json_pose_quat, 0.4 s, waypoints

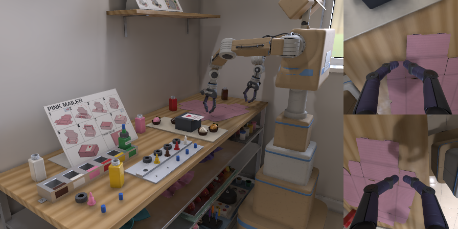R 358 -157 72, 24 4 -97, -94 25 -23, 8, tips 0 -13 146, 0 12 147. L 476 219 72, 9 6 -99, 95 -30 7, 9, tips 0 13 146, 0 -12 146. Base. Camera -286 1677 578, 56 -77 -31, -81 -58 -1
{"right": {"position": [0.358, -0.157, 0.072], "rotation": [0.107, -0.611, 0.782, -0.061], "gripper": 0.008, "thumb": [0.000, -0.013, 0.146], "index": [0.000, 0.012, 0.147]}, "left": {"position": [0.476, 0.219, 0.072], "rotation": [0.005, 0.804, 0.593, 0.054], "gripper": 0.009, "thumb": [0.000, 0.013, 0.146], "index": [0.000, -0.012, 0.146]}, "base": [0.000, 0.000, 0.000]}

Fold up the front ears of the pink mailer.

{"right": {"position": [0.356, -0.155, 0.038], "rotation": [0.109, -0.612, 0.781, -0.051]}, "left": {"position": [0.473, 0.214, 0.037], "rotation": [0.007, 0.803, 0.593, 0.054]}}
